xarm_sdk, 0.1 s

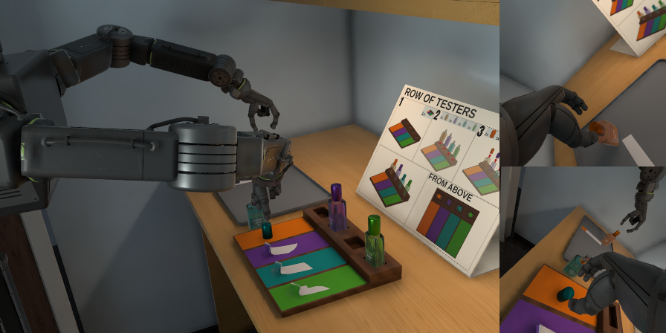R 504 65 83, 0 0 -100, 4 100 0, 39, tips 12 13 104, 20 65 105, 5 65 105, -8 33 55, -18 33 50. L 594 433 151, 0 -1 -100, -99 -11 0, 39, tips 13 -14 104, 20 -65 105, 5 -66 106, -8 -33 56, -18 -33 50. Base. Camera 344 -901 604, 13 91 -39, 97 -19 -12
right.set_servo_cartesian([504.2, 64.9, 82.6, 179.8, 0.1, 177.8])
right.set_gripper_position(412)
right.move_thumb(12.1, 13.2, 104.2)
right.move_index(20.0, 64.6, 104.9)
right.move_middle(5.1, 65.0, 105.0)
right.move_ring(-7.9, 33.4, 55.3)
right.move_little(-17.6, 32.5, 50.1)
left.set_servo_cartesian([593.8, 433.4, 150.6, 179.9, -0.4, -84.0])
left.set_gripper_position(412)
left.move_thumb(12.8, -13.5, 104.5)
left.move_index(19.7, -64.7, 105.5)
left.move_middle(5.2, -65.6, 105.5)
left.move_ring(-8.2, -33.4, 55.6)
left.move_little(-18.3, -32.6, 49.6)
base.move(0.0, 0.0, 0.0)

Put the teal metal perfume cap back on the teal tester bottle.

right.set_servo_cartesian([504.1, 65.0, 82.5, 179.8, 0.1, 177.8])
right.set_gripper_position(409)
right.move_thumb(12.2, 13.1, 104.2)
right.move_index(20.0, 64.1, 104.9)
right.move_middle(5.1, 64.4, 105.0)
right.move_ring(-7.9, 33.4, 54.8)
right.move_little(-17.1, 32.6, 49.8)
left.set_servo_cartesian([596.1, 442.7, 151.8, 180.0, 0.1, -84.4])
left.move_thumb(12.5, -13.4, 104.8)
left.move_index(19.7, -64.8, 105.5)
left.move_middle(5.3, -65.8, 105.5)
left.move_ring(-8.3, -33.3, 55.6)
left.move_little(-18.1, -32.6, 49.7)
base.move(0.1, 0.0, 0.0)
